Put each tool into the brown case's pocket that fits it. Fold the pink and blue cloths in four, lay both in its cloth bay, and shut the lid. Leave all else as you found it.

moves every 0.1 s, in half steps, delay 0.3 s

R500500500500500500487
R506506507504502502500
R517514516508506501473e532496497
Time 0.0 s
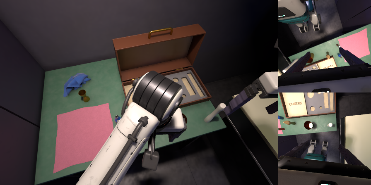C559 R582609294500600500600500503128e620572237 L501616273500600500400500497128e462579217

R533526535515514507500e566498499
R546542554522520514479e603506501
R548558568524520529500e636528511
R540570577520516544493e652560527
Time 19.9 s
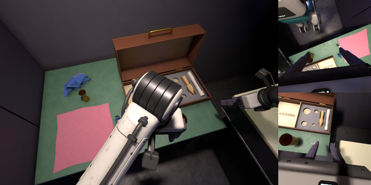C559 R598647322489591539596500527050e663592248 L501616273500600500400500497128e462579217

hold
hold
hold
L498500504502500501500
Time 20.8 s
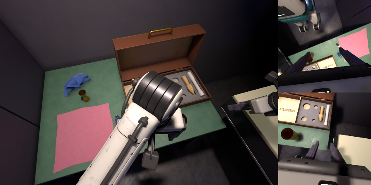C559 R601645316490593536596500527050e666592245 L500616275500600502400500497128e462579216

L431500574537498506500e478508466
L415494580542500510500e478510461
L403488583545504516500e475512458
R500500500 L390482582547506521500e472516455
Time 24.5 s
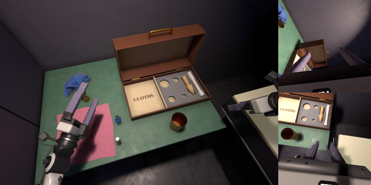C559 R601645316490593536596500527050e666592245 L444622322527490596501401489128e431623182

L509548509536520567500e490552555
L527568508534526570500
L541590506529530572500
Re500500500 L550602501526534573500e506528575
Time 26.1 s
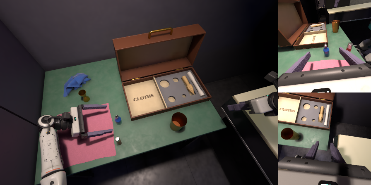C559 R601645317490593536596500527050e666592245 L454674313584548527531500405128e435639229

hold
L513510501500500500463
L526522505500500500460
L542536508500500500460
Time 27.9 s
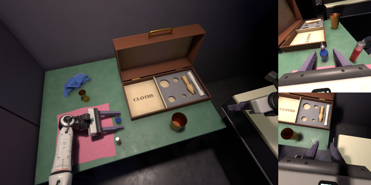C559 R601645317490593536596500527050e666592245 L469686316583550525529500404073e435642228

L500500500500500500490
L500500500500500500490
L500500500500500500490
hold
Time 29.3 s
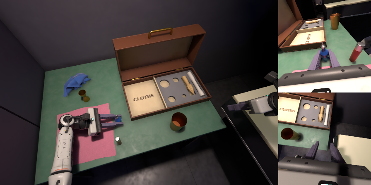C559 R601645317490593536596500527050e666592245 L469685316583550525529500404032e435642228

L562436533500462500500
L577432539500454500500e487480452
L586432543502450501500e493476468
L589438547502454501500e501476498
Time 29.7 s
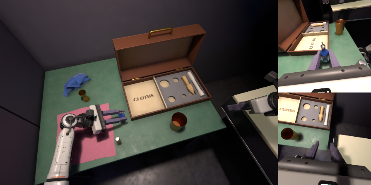C559 R601645317490593536596500527050e666592245 L476674320578551537543500410032e432639222

L591442550501460498500e510470526
L594448554502468496500e524454555
L597456557501476498500
L598462560500480500500
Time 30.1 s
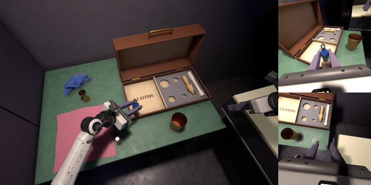C559 R601645316490593536596500527050e666592245 L495660329560551561571501429032e431634216

L597468562500480500500
L592478564503478499500
L584490571503476499500
L572512579500474500500
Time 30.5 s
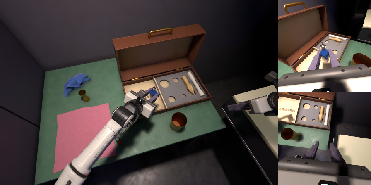C559 R601645317490593536596500527050e665592245 L513652340550551570581500442032e438623230

L562532585500470500500
L554548590500468500500
L550556593500466500500e613520580
L547560594502464501500e625528572
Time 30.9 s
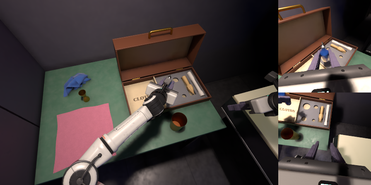C559 R601645316490593536596499527050e665592245 L534651357536550578591500458032e454613248

L546560591502464501500
L541560584502468501500
L535560573502472501500
L525554551502480501500
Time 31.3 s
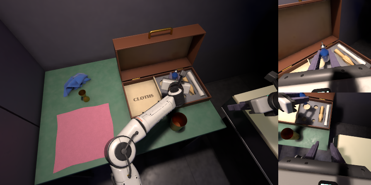C559 R601645317490593536596499527050e666592245 L545662377516550585598500482032e479617265

L515548531500488500500
L502534514500492500500
L498522505
L497512501
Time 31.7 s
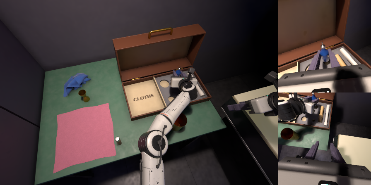C559 R601645317490593536596500527050e666592245 L553674390501550587600500498032e505629272

hold
L498502499
hold
hold
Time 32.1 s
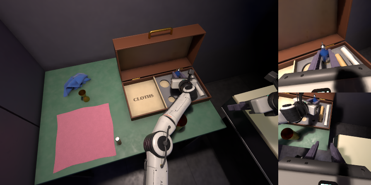C559 R601645317490593536596500527050e666592245 L553678392499550587600500501032e510633273

hold
L500500500498500499500
L500506496489500500500
L500512491478500499500
L500512496478500499500
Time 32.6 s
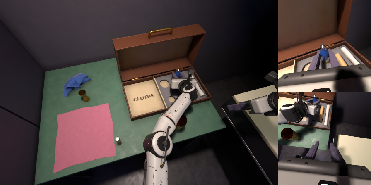C559 R601645317490593536596500527050e666592245 L553678391499550586600500501032e510633273

L500512500485500500500
L501510503493500501500
L499502506
L500500504509500500500
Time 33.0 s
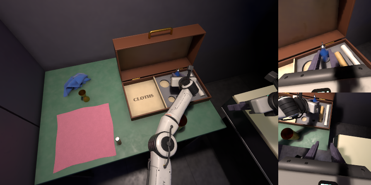C559 R601645317490593536596500527050e666592245 L553680391500561579600499501032e514634272

L500502500518500499500
L497504497518500499500
L497506497515500500500
L500506496511500500500
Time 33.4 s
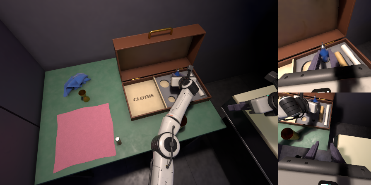C559 R601645316490593536596500527050e666592245 L553681391499559581600500501032e517636272

L500510496507500499500
L501508498
hold
hold
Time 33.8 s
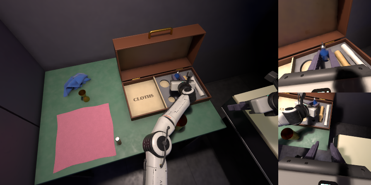C559 R601645317490593536596500527050e666592245 L553683390499551586600500501032e509635273

L501504498500500500515
hold
hold
hold
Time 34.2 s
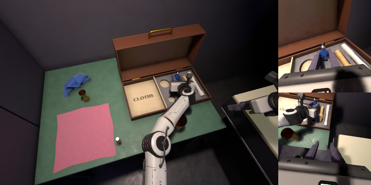C559 R601645316490593536596500527050e666592245 L553683390500550587600499501032e509635273

hold
hold
L500498500
L500490491e492482499
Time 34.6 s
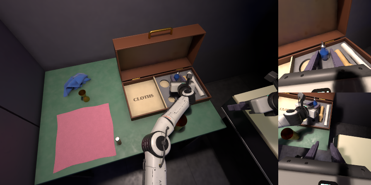C559 R601645317490593536596500527050e666592245 L553684390500550587600499501047e508635273

L500480476500500500519
L496464454497498501500
L493450433491494500526
L491440414487490501500
L489438398483488499532e460426477
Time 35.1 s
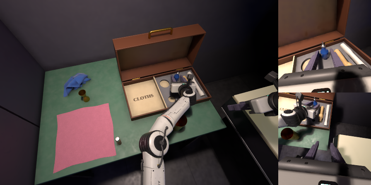C559 R601645317490593536596500527050e666592245 L553681386499550587600499501047e506631273

L491446388483488499500e464426473
L492456382487486501507e471436472
L495466379489486500500e476446471
L496472378492488499507e480450471
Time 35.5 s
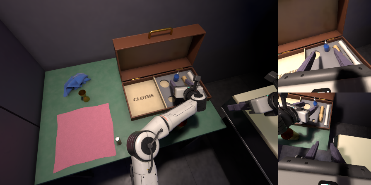C559 R601645317490593536596500527050e666592245 L551668367494557582600499508079e496617269

L497474376494488499500
L500474375496488500516
L496484378494488499500
L492496382491490500504e497468479
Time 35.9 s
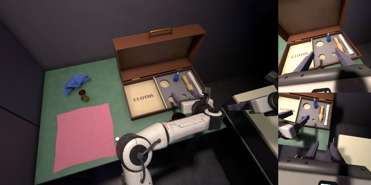C559 R601645317490593536596500527050e666592245 L549661341487562577599499517093e490605263

L486516395487490499500e498478484
L482532408487490499500
L484536433489492500500
L490528460492494499500
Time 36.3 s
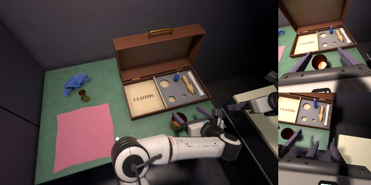C559 R601645316490593536596500527050e666592245 L548658315482565574597499524113e488597257

L494518480494496499500
L498510490
hold
L501502498
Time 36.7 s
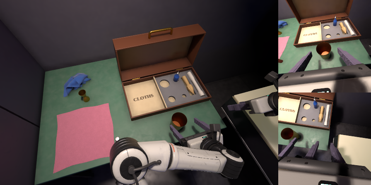C559 R601645316490593536596500527050e666592245 L545664302480570569596500529113e487596257

hold
hold
L498514510
L493528521
L490546533
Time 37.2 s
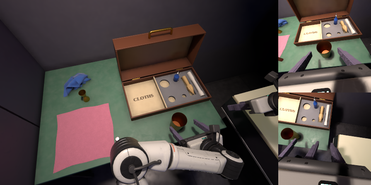C559 R601645317490593536596500527050e666592245 L545665302479570568596500529113e487596257

L488558541
L491554540
L492540532
L495524522
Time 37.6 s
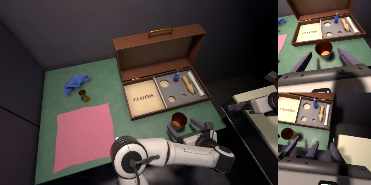C559 R601645316490593536596500527050e666592245 L544671306479570568596500529113e486600259

L494514513e497504501
L498506505e498498499
Le500498500
hold
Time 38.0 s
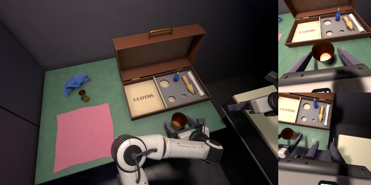C559 R601645317490593536596500527050e666592245 L542681313479570568596500529113e486606262

L500500500500500500460
L500500500500500500460
L500500500500500500460
hold
L500500500500500500460
L500500500500500500460
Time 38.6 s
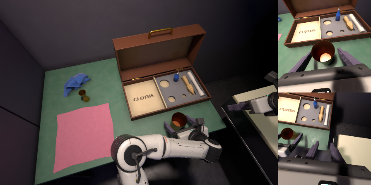C559 R601645317490593536596500527050e666592245 L542681313479570568596500529113e486606262

L500500500500500500460
L500500500500500500490
L500500500500500500490
L500500500500500500490
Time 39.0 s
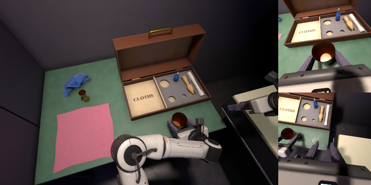C559 R601645317490593536596500527050e666592245 L542681313479570568596500529071e486606262

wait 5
L500492500
L501480503
L503466512500504500500
L504456526500510500500
L506450551500516500500
L508448574500524500500
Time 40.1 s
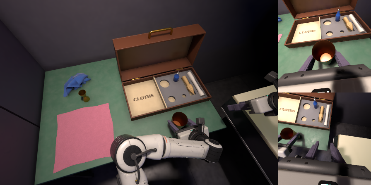C559 R601645317490593536596500527050e666592245 L542679314479570568596500529071e486605262

L511450591500530500500e472502489
L511452602501534498500e476510496
L509458607501538498500e478520501
L506466608503542499500e481528507
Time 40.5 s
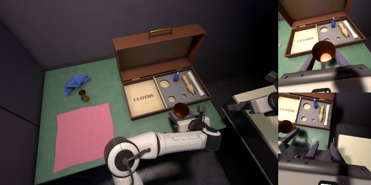C559 R601645317490593536596500527050e666592245 L543669324487571569598501517071e481603259

L497480608503542499500
L486496608503542499500
L476514606503538499500
L472526601503532499500
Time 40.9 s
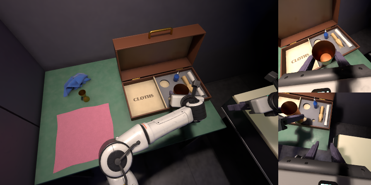C559 R601645317490593536596500527050e666592245 L545661347507571570599500490071e477607260

L472534591503526499500
L476540577502522501500
L482542553502516501500
L490538531502510501500
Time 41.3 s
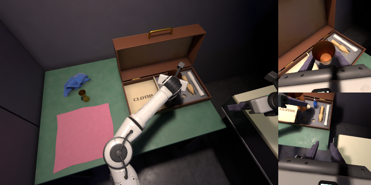C559 R601645317490593536596500527050e666592245 L540662369526571565593500462071e478619265

L496528514
L500518504
L502510501
hold
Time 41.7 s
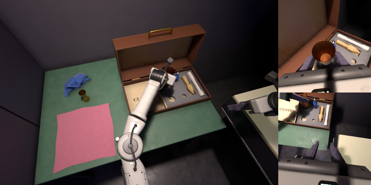C559 R601645317490593536596500527050e666592245 L536670381534571562587500451071e486630270

hold
hold
L500502500497500501500
L500508500492500503500
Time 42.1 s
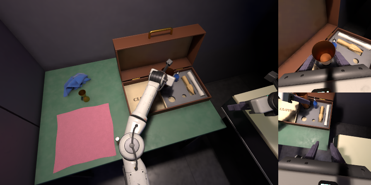C559 R601645317490593536596500527050e666592245 L536673382535571562587501451071e487631270

L500514500487500505500
L502512501489500506500
L502510501493500506500
L501506503497498503500
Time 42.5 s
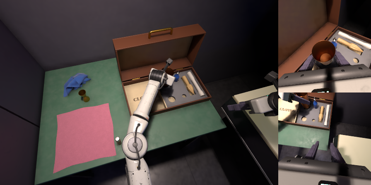C559 R601645317490593536596500527050e666592245 L536675382534574559587500451071e490631271

L502502505
L499502506503500499500
L499504502509500495500
L497506497511500494500
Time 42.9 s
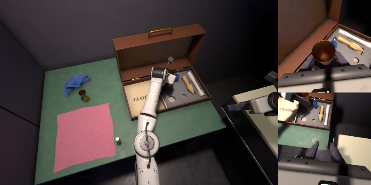C559 R601645317490593536596500527050e666592245 L536676383531577555587499451071e499632272

L496506494510500493500
L498508495507502494500
L498510495
L499508497503500499500
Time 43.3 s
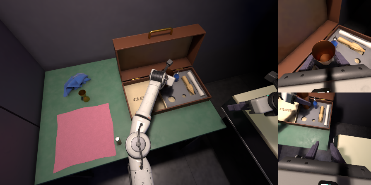C559 R601645316490593536596500527050e666592245 L536678383533573560587500451071e492633272

L499506497
hold
hold
L500500500500500500500
